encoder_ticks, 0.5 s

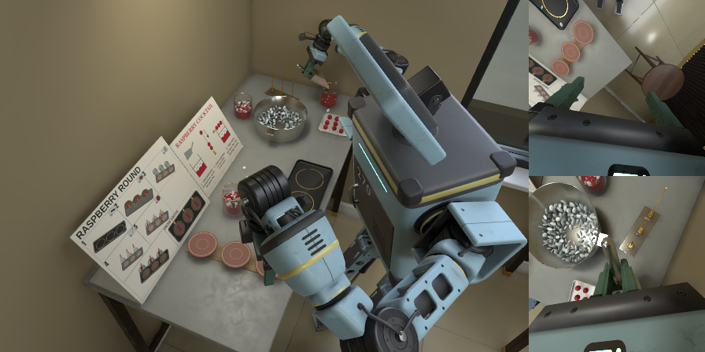R joints 116 135 -90 80 -83 84 -51, 36 -782 1032, 39 -2 -92, -9 -100 -2, 15. L joints 114 35 -69 95 104 -116 65, 440 180 1248, 0 0 -100, 1 100 0, 110. Torso joints 500. Base. Camera 542 608 1970, -16 -66 -74, -98 22 1
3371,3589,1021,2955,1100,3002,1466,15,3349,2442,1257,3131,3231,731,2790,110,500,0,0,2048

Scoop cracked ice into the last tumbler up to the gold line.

3404,3630,1043,2948,1142,2997,1415,0,3349,2442,1257,3131,3231,731,2789,110,500,0,0,2048
